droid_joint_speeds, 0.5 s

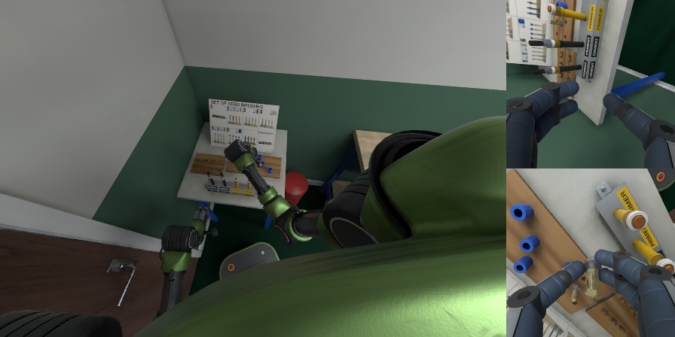R joints -15 6 102 -39 -95 -112, 518 -179 156, 0 0 -100, -47 88 -1, 11, tips 0 -15 146, 12 13 147, -12 14 147. L joints -25 -31 137 0 -98 -1, 350 93 193, 67 -33 -66, -60 29 -75, 26, tips 0 22 145, 12 -21 147, -12 -21 147. Torso joints 785. Base. Head -22 60. Camera 94 -25 924, 46 -19 -86, -38 -92 0

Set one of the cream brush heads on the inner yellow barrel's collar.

[-0.29, 0.02, 0.09, -0.05, -0.18, 0.07, 1.00, 0.000, 0.000, 0.000, 0.000, 0.000, 0.000, 0.000, 0.000, 0.000, 0.00, 0.00, 0.00, 0.00, 0.00, 0.00, 0.79, 0.000, 0.000, 0.000, 0.000, 0.000, 0.000, 0.000, 0.000, 0.000, 0.000, 0.000, 0.000, 0.000, 0.00, 0.00]
